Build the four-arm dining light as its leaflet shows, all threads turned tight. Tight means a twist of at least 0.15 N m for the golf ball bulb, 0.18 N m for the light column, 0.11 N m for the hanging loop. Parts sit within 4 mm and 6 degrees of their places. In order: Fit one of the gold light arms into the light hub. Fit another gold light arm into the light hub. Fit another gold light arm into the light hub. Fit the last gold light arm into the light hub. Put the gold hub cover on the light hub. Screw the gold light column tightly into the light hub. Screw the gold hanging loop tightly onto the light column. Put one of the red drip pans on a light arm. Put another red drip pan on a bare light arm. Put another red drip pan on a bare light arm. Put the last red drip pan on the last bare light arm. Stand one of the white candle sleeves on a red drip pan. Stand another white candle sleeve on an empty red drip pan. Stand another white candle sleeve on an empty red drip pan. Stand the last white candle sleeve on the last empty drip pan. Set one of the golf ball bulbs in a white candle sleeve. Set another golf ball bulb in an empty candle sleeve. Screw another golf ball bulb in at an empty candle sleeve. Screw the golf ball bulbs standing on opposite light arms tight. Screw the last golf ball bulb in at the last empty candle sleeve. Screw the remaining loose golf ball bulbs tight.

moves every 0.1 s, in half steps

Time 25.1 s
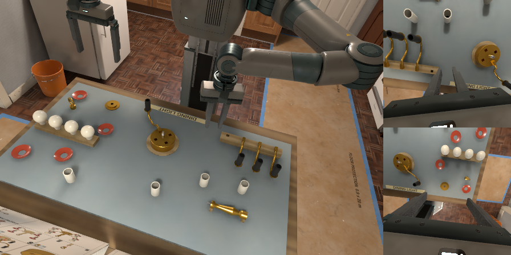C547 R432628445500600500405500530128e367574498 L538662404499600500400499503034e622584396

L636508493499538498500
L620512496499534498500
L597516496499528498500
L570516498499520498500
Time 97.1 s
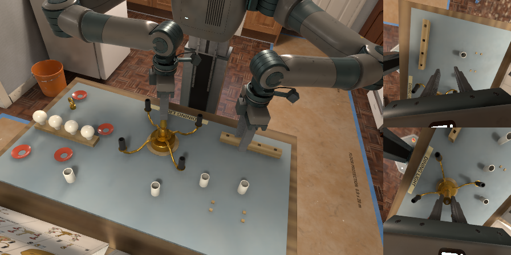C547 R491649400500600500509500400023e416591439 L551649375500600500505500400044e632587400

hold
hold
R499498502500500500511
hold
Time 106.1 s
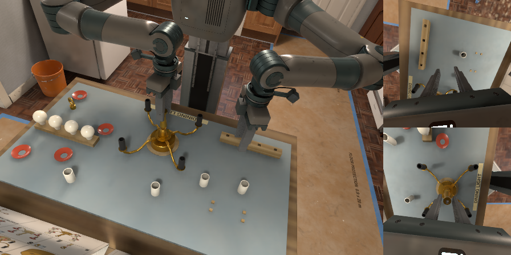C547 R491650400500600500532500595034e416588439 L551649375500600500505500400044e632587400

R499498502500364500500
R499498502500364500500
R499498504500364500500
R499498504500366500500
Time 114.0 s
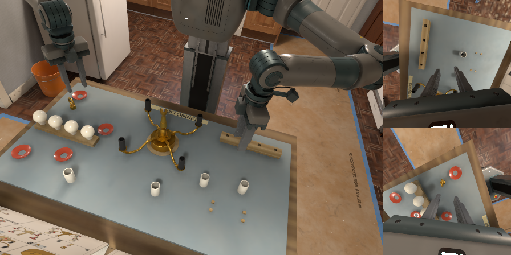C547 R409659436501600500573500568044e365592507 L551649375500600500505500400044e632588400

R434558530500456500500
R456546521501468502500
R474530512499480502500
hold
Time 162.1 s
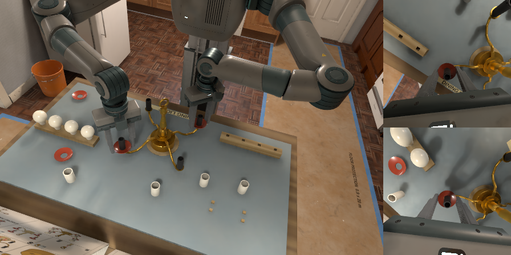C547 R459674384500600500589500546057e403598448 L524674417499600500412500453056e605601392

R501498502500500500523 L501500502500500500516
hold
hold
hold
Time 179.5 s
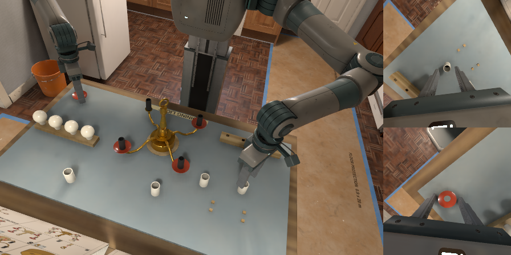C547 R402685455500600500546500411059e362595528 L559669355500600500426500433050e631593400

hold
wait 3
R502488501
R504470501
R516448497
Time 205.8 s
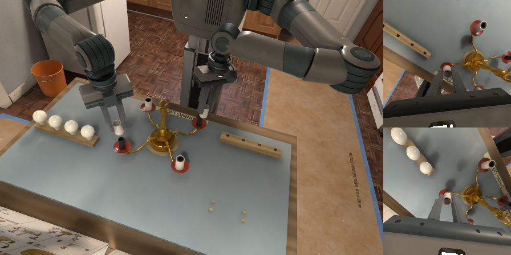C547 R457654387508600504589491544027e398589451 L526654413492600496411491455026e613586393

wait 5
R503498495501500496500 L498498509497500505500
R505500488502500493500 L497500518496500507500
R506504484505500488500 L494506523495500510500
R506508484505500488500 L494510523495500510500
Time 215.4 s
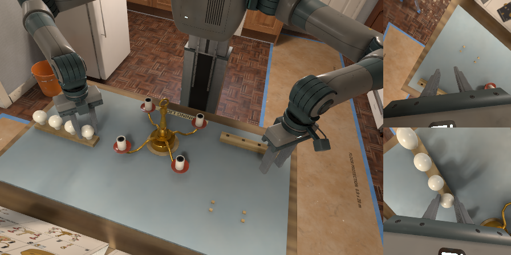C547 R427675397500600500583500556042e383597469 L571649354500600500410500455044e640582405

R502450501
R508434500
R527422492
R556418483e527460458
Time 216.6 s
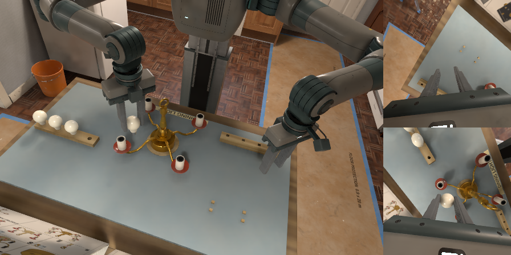C547 R472645382499600500583500556042e409583443 L571649354500600500410500455044e640582405

R634488458
R632496459
R620506462
R603516469
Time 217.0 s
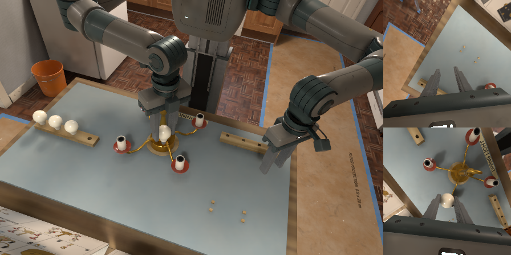C547 R495645374499600501583500556042e430582432 L571649354500600500410500455044e640582405

R579522477
R554524484
R531518491
R514510498
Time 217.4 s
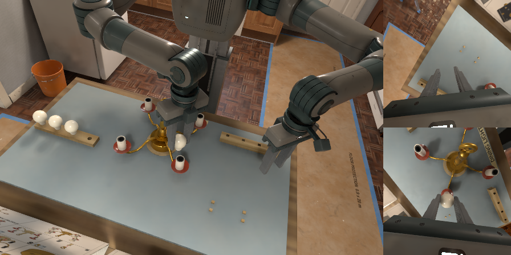C547 R505650371499600500583500556042e441584428 L571649354500600500410500455044e640582405

hold
hold
hold
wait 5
R501498502
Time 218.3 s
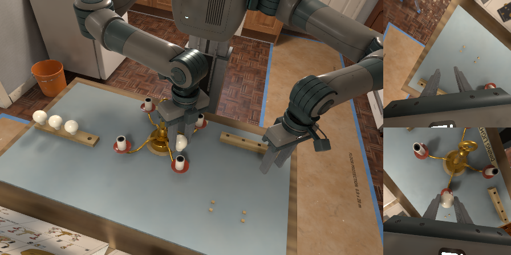C547 R505650371500600500583500556042e442584428 L571649354500600500410500455044e640582405

R503498497
R505500494
R506502492
R504504493
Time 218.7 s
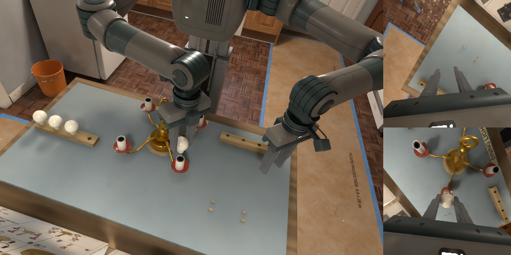C547 R506650369500600500583500556042e443584427 L571649354500600500410500455044e640582405

R504506493
R503506495
R502508499
R501510502
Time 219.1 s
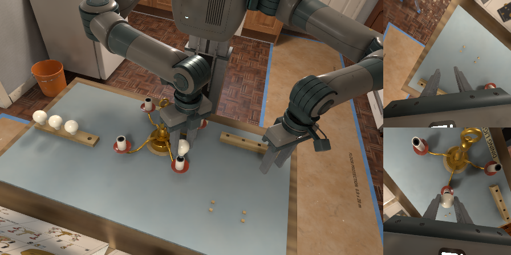C547 R507652368500600500583500556042e445585427 L571649354500600500410500455044e640582405

R499512502
R499512502
R499512502
R499512502
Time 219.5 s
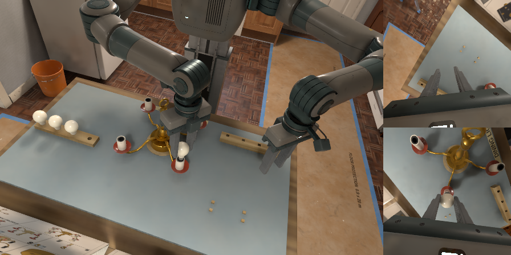C547 R507655368500600500583500556042e445587427 L571649354500600500410500455044e640582405

R499512502
R499510502
R499506504
hold
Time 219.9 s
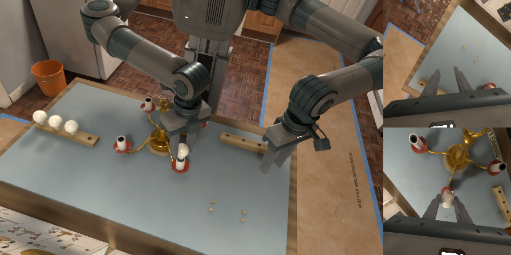C547 R507656368499600500583501556042e445588427 L571649354500600500410500455044e640582405

hold
R499498502500500500500
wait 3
R499498502500500500520
R499500502
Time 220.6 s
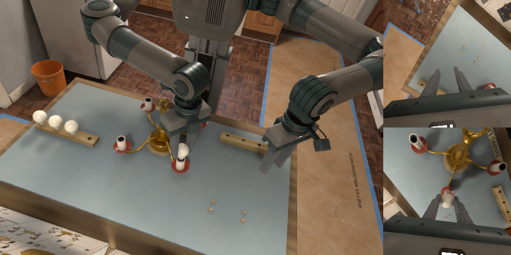C547 R507656368499600500583501556043e445587427 L571649354500600500410500455044e640582405

R499502502499500498500
hold
R499498504
R499482504
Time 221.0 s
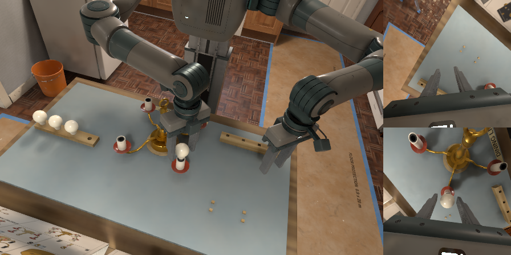C547 R507656368500600499583500556062e445588427 L571649354500600500410500455044e640582405

R499464504
R499444502
R497436505
R488442508
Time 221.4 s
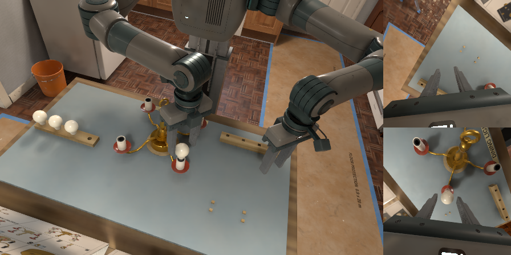C547 R507649368500600499583500556062e445583427 L571649354500600500410500455044e640582405

R472458512
R446474520
R419486530
R393496540
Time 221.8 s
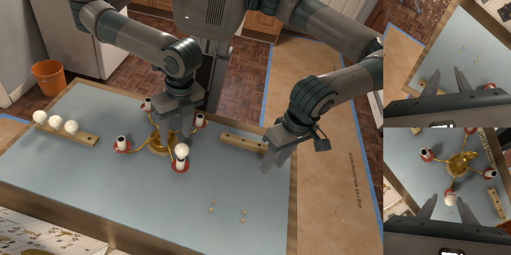C547 R499643370500600499583501556062e436580429 L571649354500600500410500455044e640582405

R376502547
R365508551
R361512552
R361516552
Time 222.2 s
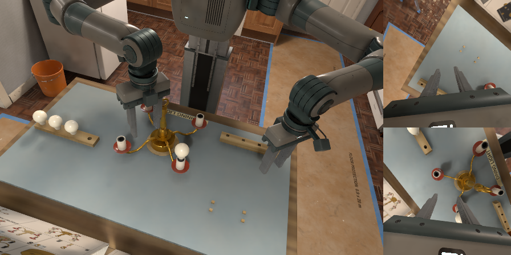C547 R479644377500600499583501556062e415582439 L571649354500600500410500455044e640582405

R361518552
R363522551
R363524551
R363530551
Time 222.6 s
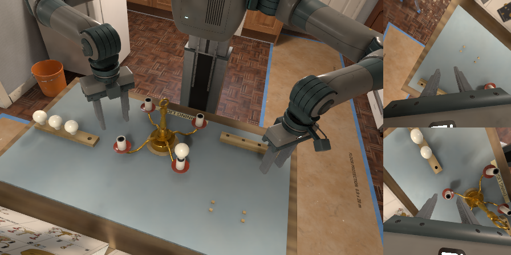C547 R452648387500600499583500556062e396585453 L571649354500600500410500455044e640582405

R365532551
R367536550
R371540549
R384544545
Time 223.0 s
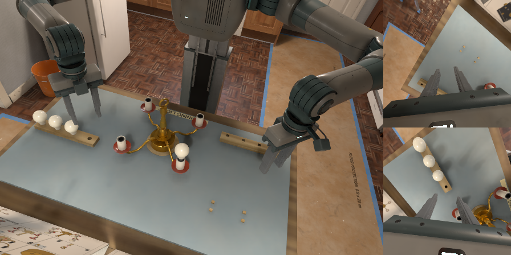C547 R428655396500600499583500556062e382588469 L571649354500600500410500455044e640582405

R403542537
R429536528
R451528519
R474518510
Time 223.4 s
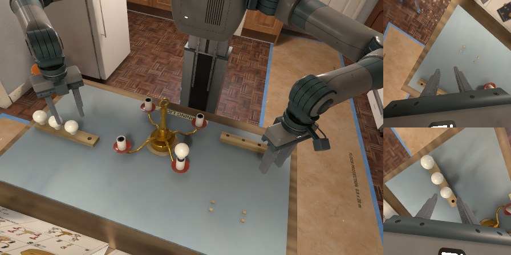C547 R414662401500600499583500556062e376591478 L571649354500600500410500455044e640582405

hold
hold
hold
hold
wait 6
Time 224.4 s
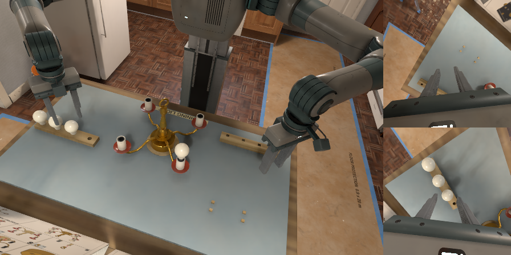C547 R412663401500600499583500556062e376592479 L571649354500600500410500455044e640582405

R501516504
R501534504502500499500
R501546504
R501546502e507520494
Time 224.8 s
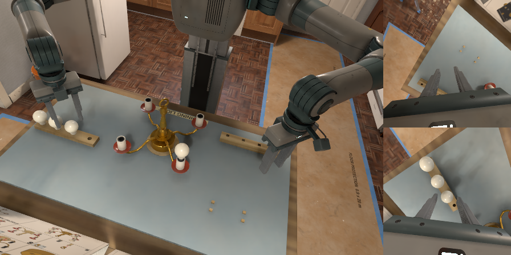C547 R412668401500600500583500556062e376594479 L571649354500600500410500455044e640582405

R501544502e507518494
R501538502e505516496
R501524502e505510494
R501512504
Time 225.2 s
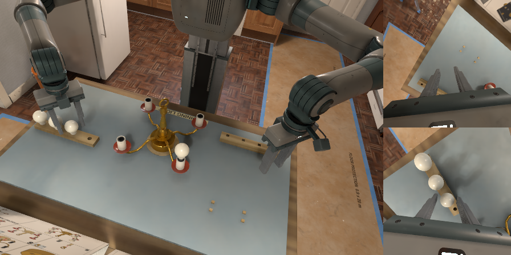C547 R412675401500600501583499556062e377597478 L571649354500600500410500455044e640582405

hold
hold
hold
R501498502498500501473
hold
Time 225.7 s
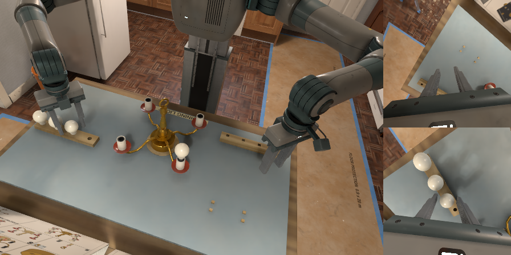C547 R412676401500600500583500556054e377597478 L571649354500600500410500455044e640582405

hold
hold
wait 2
R499488502500500500504
R499470502
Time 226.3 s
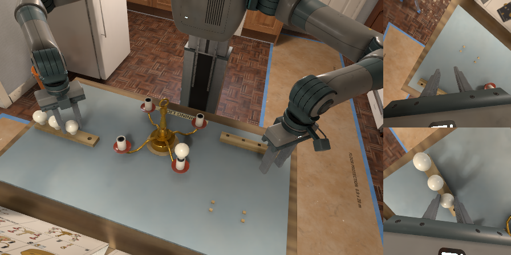C547 R412675402500600500583500556042e377597479 L571649354500600500410500455044e640582405

R503450503
R511436507
R529430521
R555430538
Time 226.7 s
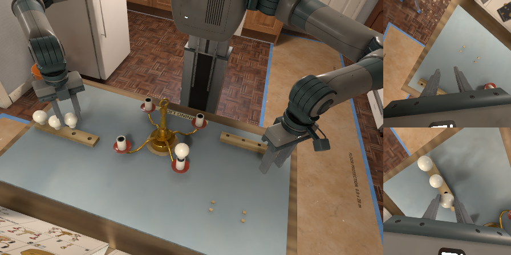C547 R414666403500600500583500556042e376592479 L571649354500600500410500455044e640582405

R583436553
R605444565
R620452566
R629460562
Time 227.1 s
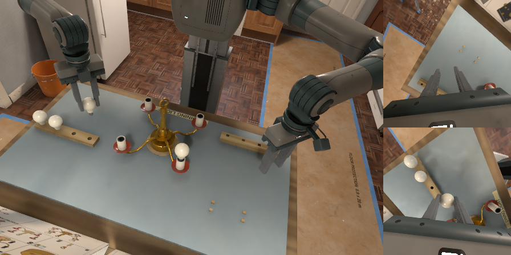C547 R431655412499600499583501556042e376589478 L571649354500600500410500455044e640582405

R636466556e537486441
R640472548e549486427
R643474539e562486415
R647480529
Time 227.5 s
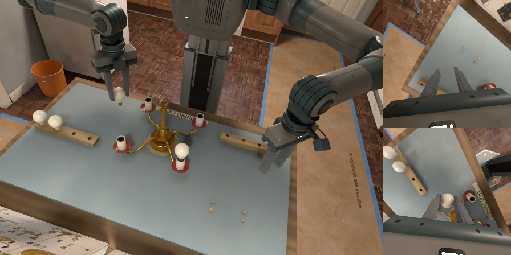C547 R455650421499600499583501556042e384586466 L571649354500600500410500455044e640582405

R647482519
R647484510
R647488502
R647492496
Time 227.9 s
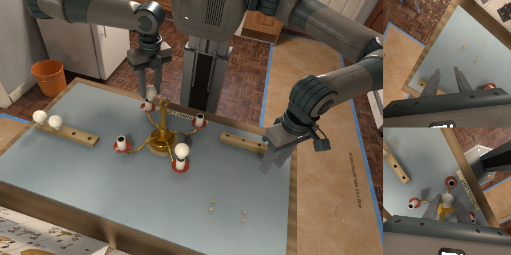C547 R481647423499600500583501556042e401585448 L571649354500600500410500455044e640582405

R645496490
R645500488
R634504487
R618508490
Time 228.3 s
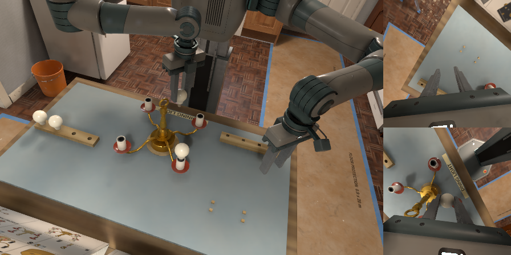C547 R507648420499600500583500556042e424585434 L571649354500600500410500455044e640582405

R593510495e584502467
R567512501
R540508503
hold
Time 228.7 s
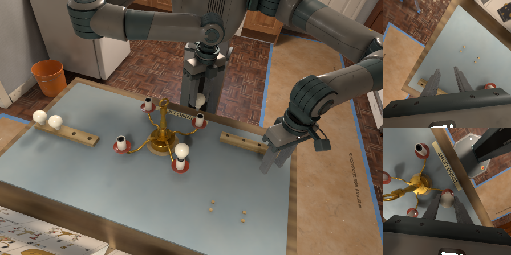C547 R521650419500600500583500556042e437585429 L571649354500600500410500455044e640582404

R505500503
hold
hold
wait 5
R500498500
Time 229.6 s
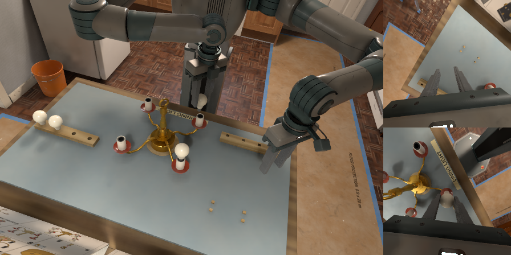C547 R522650419500600500583500556042e438586429 L571649354500600500410500455044e640582405

R503498497
R505500494
R507504494
R505506494
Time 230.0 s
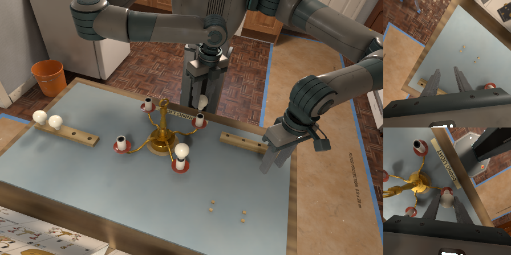C547 R523650418500600500583500556042e439586429 L571649354500600500410500455044e640582404

R505508494
R503508495
R501510498
R500510500
